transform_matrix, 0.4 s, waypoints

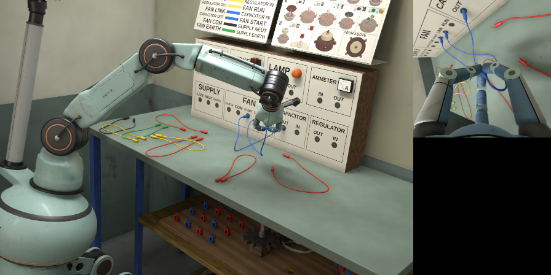R 524 -340 145, 54 44 -72, -59 -40 -70, 6, tips 0 -10 144, 10 3 145, -11 5 146. Base. Camera -693 -1259 630, 67 66 -34, 72 -69 7
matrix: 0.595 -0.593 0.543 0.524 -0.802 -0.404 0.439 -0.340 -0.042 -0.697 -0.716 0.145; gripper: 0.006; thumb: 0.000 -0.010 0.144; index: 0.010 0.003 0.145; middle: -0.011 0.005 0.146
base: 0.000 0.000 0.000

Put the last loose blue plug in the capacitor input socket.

matrix: 0.010 -0.521 0.854 0.554 -0.998 0.055 0.045 -0.340 -0.070 -0.852 -0.519 0.140; gripper: 0.000; thumb: 0.000 -0.006 0.142; index: -0.003 0.000 0.138; middle: 0.004 -0.002 0.138
